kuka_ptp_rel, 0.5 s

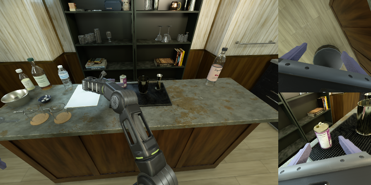R joints 10 47 5 59 -93 79 104, 660 -548 88, 8 -91 -41, -100 -9 0, 89. L joints -33 27 -33 78 -6 80 4, 550 198 84, 0 0 -100, 0 -100 0, 110. Torso joints 538. Camera 30 -67 578, 51 -61 -61, -76 -65 0

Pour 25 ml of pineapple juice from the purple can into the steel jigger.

R: PTP_REL {A1 -1.06, A2 1.80, A3 -7.05, A4 -2.96, A5 4.28, A6 -4.97, A7 -1.12}
